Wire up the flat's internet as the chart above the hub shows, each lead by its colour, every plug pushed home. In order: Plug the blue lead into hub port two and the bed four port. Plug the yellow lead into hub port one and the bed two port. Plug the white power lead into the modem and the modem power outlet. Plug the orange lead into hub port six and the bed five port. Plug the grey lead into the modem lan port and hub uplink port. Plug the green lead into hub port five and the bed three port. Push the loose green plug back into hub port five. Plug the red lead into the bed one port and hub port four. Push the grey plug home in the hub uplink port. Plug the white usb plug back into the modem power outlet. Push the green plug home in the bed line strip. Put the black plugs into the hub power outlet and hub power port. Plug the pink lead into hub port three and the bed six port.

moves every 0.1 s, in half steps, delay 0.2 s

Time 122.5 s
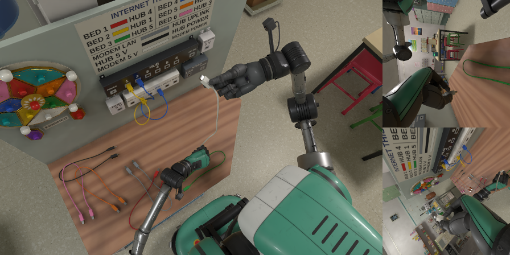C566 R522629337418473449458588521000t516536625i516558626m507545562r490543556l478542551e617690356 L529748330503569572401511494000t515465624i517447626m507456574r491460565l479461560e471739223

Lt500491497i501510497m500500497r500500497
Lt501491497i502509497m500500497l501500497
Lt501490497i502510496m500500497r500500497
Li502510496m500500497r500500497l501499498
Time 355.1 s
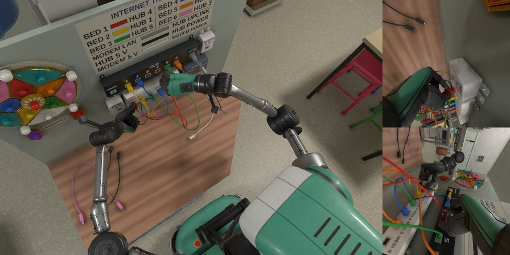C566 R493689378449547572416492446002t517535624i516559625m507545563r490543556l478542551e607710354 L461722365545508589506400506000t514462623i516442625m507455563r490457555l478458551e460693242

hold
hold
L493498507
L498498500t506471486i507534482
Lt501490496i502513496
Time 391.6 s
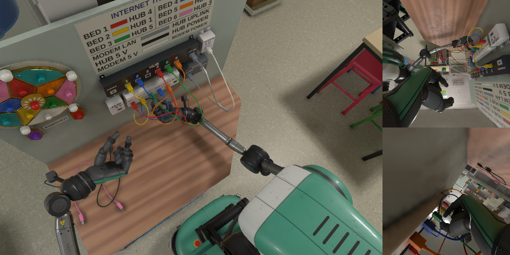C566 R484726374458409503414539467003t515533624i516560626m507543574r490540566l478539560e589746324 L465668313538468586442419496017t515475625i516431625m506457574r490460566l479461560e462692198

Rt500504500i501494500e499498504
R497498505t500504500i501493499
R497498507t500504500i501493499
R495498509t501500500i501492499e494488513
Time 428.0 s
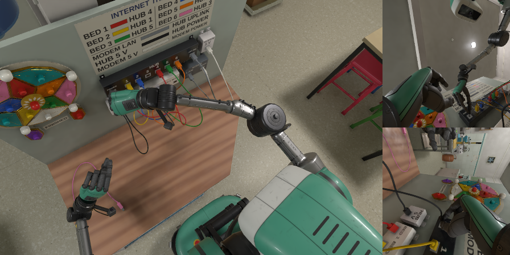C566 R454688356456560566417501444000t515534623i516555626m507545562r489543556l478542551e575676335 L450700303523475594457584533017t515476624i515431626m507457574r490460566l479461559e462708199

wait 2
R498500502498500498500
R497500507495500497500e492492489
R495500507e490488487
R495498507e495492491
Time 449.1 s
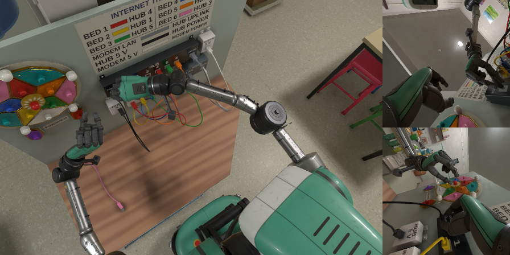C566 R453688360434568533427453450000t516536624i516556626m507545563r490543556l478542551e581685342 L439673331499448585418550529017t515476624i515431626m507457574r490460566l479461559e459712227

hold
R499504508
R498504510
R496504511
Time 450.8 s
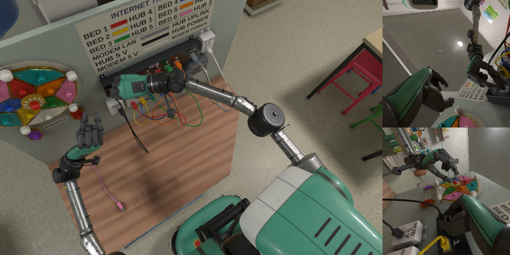C566 R452688362434568533427453449000t517536624i516556626m507545563r490543556l478542551e579686341 L439673331499448585418550529017t515476624i515431626m507457574r490460566l479461559e460712227

hold
hold
hold
hold
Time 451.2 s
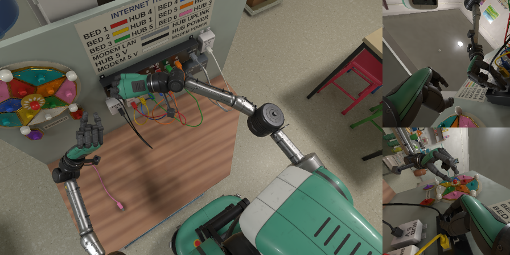C566 R452688362434568532428453449000t516536624i516556626m507545563r490543556l478542551e579686341 L439673331499448585418550529017t515476624i515431626m507457574r490460566l479461559e459712227

hold
hold
hold
hold
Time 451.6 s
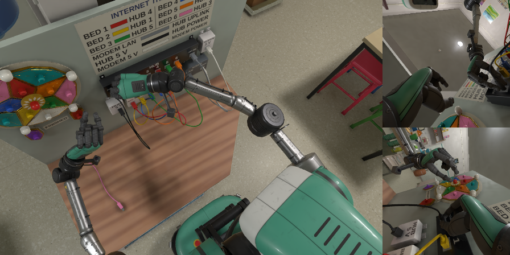C566 R452688362434568532428453449000t516536624i516556626m507545563r490543556l478542551e579686341 L439673331499448585418550529017t515476624i515431626m507457574r490460566l479461559e459712227

hold
hold
hold
R497506509
R499506506t498514495i502486495
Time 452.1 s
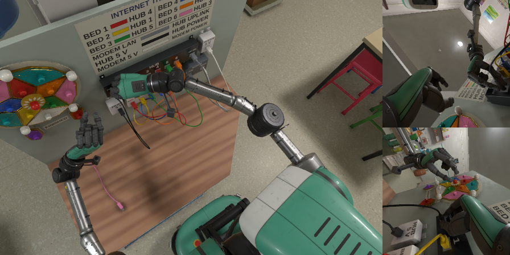C566 R452688362434568532428453449000t516536624i516556626m507545563r490543556l478542551e579686341 L439673331499448585418550529017t515476624i515431626m507457574r490460566l479461559e459712227

R499506506t500505499i501495499
Rt500499500i500501500
hold
Rt500498500i500501499
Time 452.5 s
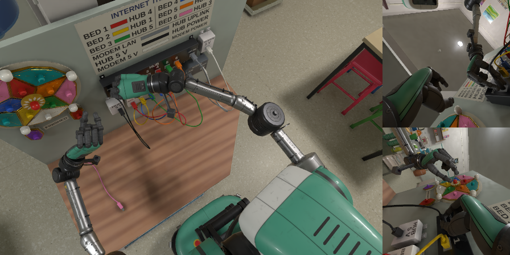C566 R452688362434567533427453450001t516536624i516558626m507545563r490543556l478542551e579686341 L439673331499448585418550529017t515476624i515431626m507457574r490460566l479461559e459712227

Rt500497500i500501499
Rt499493500i499506499m500500502r500499501l500499501
Rt499491500i499507499m500501504r500500503l500500503
Rt498490501i499508500m500500505r500499504l500499504
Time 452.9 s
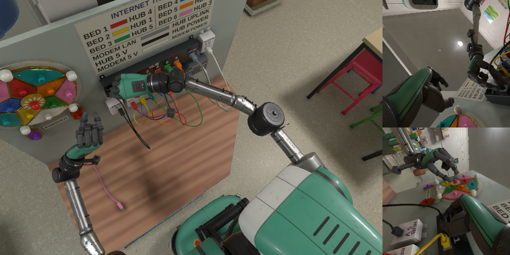C566 R452689362434568533427453450004t517534624i516560625m507545563r490543556l478542551e579686341 L439673331499448586418550529017t515476624i515431626m507457574r490460566l479461559e459712227

Rt498491501i499506500m499498507r500499503l501498506
R505502503t498495501i499502500m499498508r500498507l501497506
R512494500t499505499i501496499m500499505
R521486493t500513497i502488497m500500499r500500501l501500499e527482516
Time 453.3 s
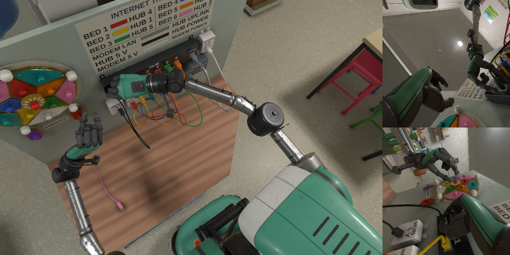C566 R451689362434568533427454450012t516528624i515567625m506543571r490541561l478539558e579685341 L439673331499448585418550529017t515476624i515431626m507457574r490460566l479461559e459712226

R534474483t501519495i502482495m500500497r500500497
R542466471i502487496m500500497r500500497
R548458467t501508498i501493498m500500497r500500497l501501498
R551456464t499486504i498511504m500499503r500500502l500500502
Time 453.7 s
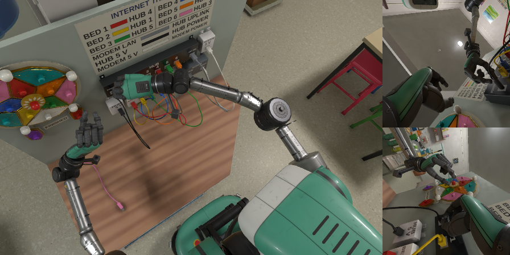C566 R458684359434567533427453450000t516543621i517554621m506543570r490541562l479539557e587681346 L439673332499448586418550529017t515476624i515431626m507457574r490460566l479461559e460712227

R555454463m500500505r500500502l500499502
R555460463500498498500e554462512 L500502500
R550488466504492497500r500500502l500500502 L499514492490504500500
R542524469507486495500r500500502 L497528482475506498500
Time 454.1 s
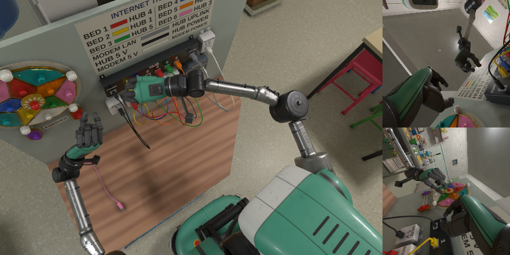C566 R469675351434567533427453450008t515530624i515564625m506543574r490541564l479539558e599673349 L439673331499448586418550529017t515476624i515431626m507457574r490460566l479461559e460712227

R542552469509480495500r500500502 L494542475465510497500
R546562467511478494500e544538522 L496548470461512496500
R550568468514478496500e543538520 L497552468457510496500
R550568468514478498500t500498500i500502500e543542518 L499552468457510496500
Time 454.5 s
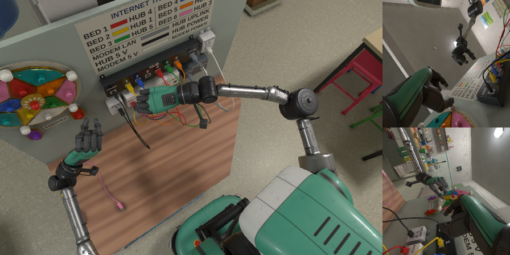C566 R478683344432567530433459438010t515529625i515565625m506543574r490541566l478539560e608677353 L438682327504468595421557523017t515476624i515431626m507457574r490460566l479461559e459709218

R551566466512478498500t500496500i500505500e541542514 L501550467457510496500
R551568466512478498500e542546512 L503556469455510497500
R551566466514478500500e544546510 L501554469455508497500
R551568466514478500500e539544506 L501556469457508496500
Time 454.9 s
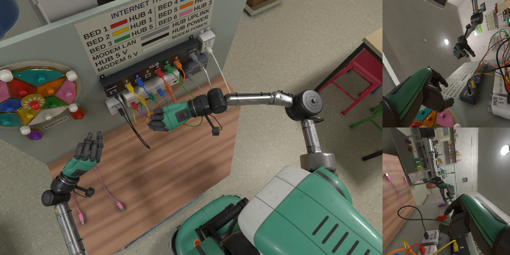C566 R488697337428565525443467425015t515525625i515568625m506544575r490541566l478539560e617686356 L438694321510499600424565508017t515476624i515431626m507457574r490460566l479461559e460705208

R551568466514480498500e541540504 L501556469457508496500
R551566466514480498500e540536500 L502556471455510497500
R552568468514480498500e538534498 L502558471455510497500
R550566470514480498500 L502556471455508497500
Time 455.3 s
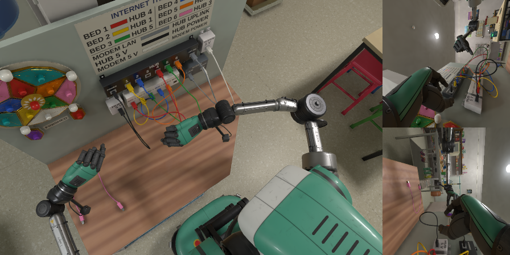C566 R499711330425563521455475414017t515525625i515569625m506544575r490541566l479539560e626695357 L439708314516530594426567492017t515476624i515431626m507457574r490460566l479461559e460703204

R554568472514482496500 L501562469451508495500
R557562473516484496500 L501560469449508496500
R555558476516486498500 L501562469446508494500
R549556476514488498500 L504562471445508494500
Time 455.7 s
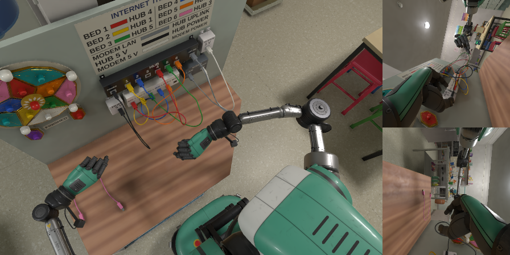C566 R511725323424562518467486407017t515525625i515569625m506544575r490541566l478539560e635701356 L440722307523559578428564473017t515476624i515431626m507457574r490460566l479461559e460701203

R543552479512488498500 L504564471445508494500
R538546482510490499500e529508492 L506562473446508494500
R532540483508492499500 L504560475446506494500
R528534484508492499500 L504558475447506496500
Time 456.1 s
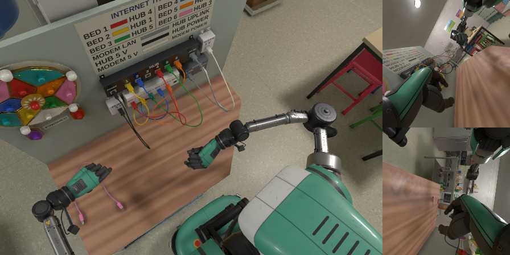C566 R520736319422561517475495403017t515525625i515569625m506544575r490541566l478539560e643705354 L441736300530582548428553454017t515476624i515431626m507457574r490460566l479461559e459702207

R524530486508492499500 L504560475447506496500
R519524489506494499500 L505560477447506496500e494498543
R511514494 L505554479449504496500
L505550481453504497500
